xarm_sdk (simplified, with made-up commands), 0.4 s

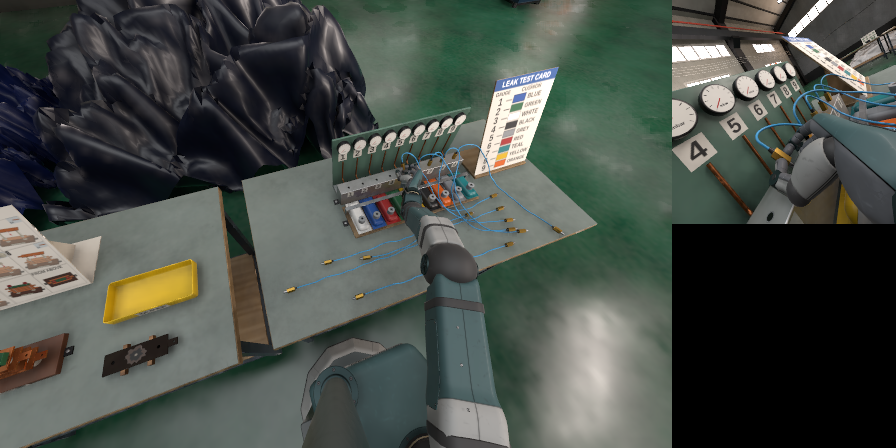R 433 765 888, -15 96 -23, 98 17 8, 0, tips 20 39 106, 18 63 108, 7 45 62. Base. Head 70 60. Camera -38 236 1565, 17 47 -87, 94 -34 0
arm.set_servo_cartesian([432.8, 765.5, 888.2, 160.8, -75.6, 118.6])
arm.set_gripper_position(0)
arm.move_thumb(19.7, 39.0, 105.8)
arm.move_index(17.8, 62.6, 107.8)
arm.move_middle(6.6, 45.3, 62.4)
base.move(0.0, 0.0, 0.0)
head.move(70.3, 60.0)

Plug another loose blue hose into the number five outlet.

arm.set_servo_cartesian([435.9, 754.1, 882.0, 162.3, -75.3, 116.6])
arm.move_thumb(20.3, 57.5, 93.0)
arm.move_index(21.8, 44.2, 96.1)
arm.move_middle(6.6, 45.3, 61.7)
